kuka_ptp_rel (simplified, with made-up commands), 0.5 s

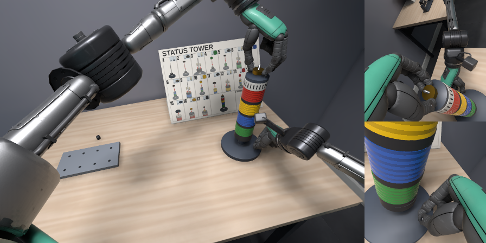R joints 67 32 -74 93 34 -55 79, 593 -6 791, 4 39 -92, 100 -7 1, 0, tips 13 42 123, 17 50 125, 6 45 63, -10 43 56, -22 42 51. L joints 104 15 -67 46 111 -94 -63, 601 43 1058, 1 -2 -100, 17 99 -2, 19, tips 15 -29 124, 23 -63 125, 6 -61 125, -10 -43 56, -22 -42 51. Torso joints 203. Base. Head 25 33. Camera 155 37 1258, 66 35 -66, 41 -91 -7

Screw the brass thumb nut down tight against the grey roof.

R: SET_index({index_x 0.0, index_y 0.7, index_z 0.6})
L: PTP_REL {A1 -0.11, A2 0.90, A3 -0.34, A4 1.90, A5 -0.74, A6 0.96, A7 2.73}
L: GRIP(20.3)
L: SET_thumb({thumb_x 0.4, thumb_y 19.1, thumb_z 5.5})
L: SET_index({index_x 1.3, index_y -10.7, index_z 2.9})
L: SET_middle({middle_x 0.1, middle_y -7.9, middle_z 3.0})
